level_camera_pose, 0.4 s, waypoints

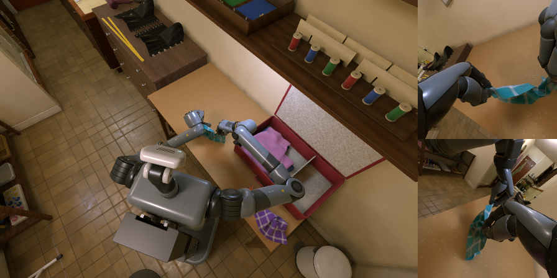R 79 1046 595, -14 99 10, -81 -17 56, 0, tips 17 47 123, 24 57 124, 6 44 123, -14 42 56. L -49 1048 670, 0 100 -1, -16 -1 -99, 0, tips 17 -47 120, 24 -58 125, 6 -48 121, -14 -43 57. Base. Camera 1218, 0 88 47, 100 0 0
R520761399486599510419483556000t500500500i500500500m500500500r500500500 L488762417500600499484499401000t500500500i500500500m500500500r500500500 B500500500

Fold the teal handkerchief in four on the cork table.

R522753403485599509415483550000t505531483i499483492m500487491 L488754418500600500475499403000t504477487i498521491m500509495
